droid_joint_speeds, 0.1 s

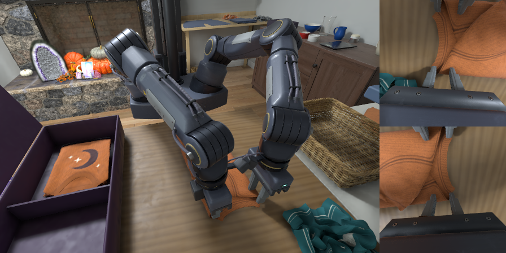R joints -13 74 7 41 -23 71 -71, 650 -26 27, -1 7 -100, 100 7 0, 30. L joints 3 69 29 51 -45 72 -59, 642 101 28, 0 -8 -100, -100 -7 1, 30. Torso joints 461. Base. Camera 888 -129 485, -77 17 -61, 23 97 -3

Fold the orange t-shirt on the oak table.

[0.01, 0.00, -0.01, 0.09, -0.01, -0.09, 0.02, 0.72, 0.02, 0.02, -0.02, 0.04, -0.01, -0.06, 0.01, 0.73, 0.000, 0.000, 0.000, 0.00]
